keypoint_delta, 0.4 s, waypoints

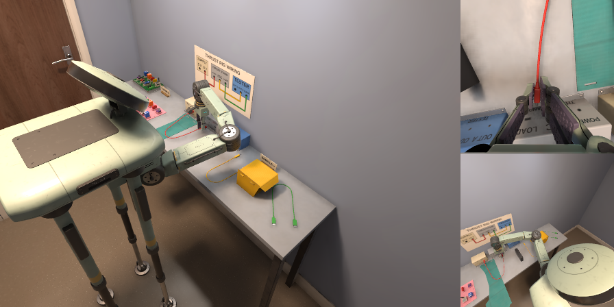R -109 993 1315, 0 100 -1, -49 1 87, 10. Base. Camera 1044, 3 67 74, 100 -5 0

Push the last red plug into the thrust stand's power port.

R458498553498500513501499490 B500500500
